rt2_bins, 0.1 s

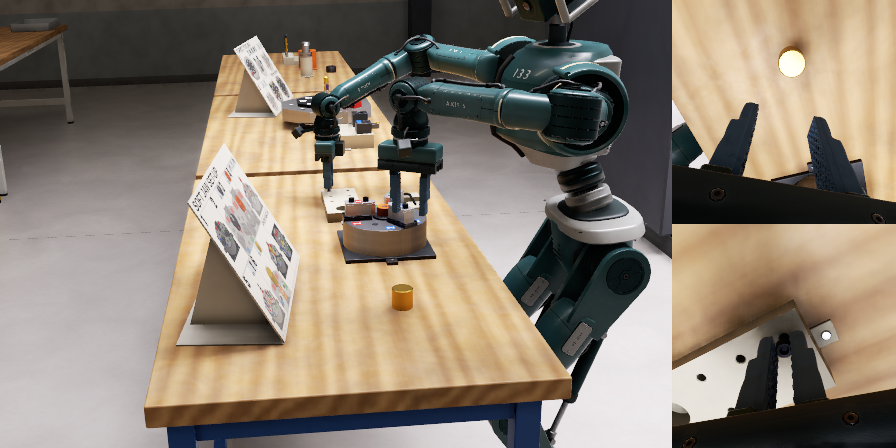R 495 -397 49, -1 0 -100, -26 -96 0, 12. L 400 308 197, 1 1 -100, 87 -50 0, 42. Base. Camera 671 1836 692, -8 -94 -32, -100 9 -2

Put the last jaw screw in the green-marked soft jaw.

0 128 128 136 128 128 128 255 128 128 128 128 128 128 158 128 128 128
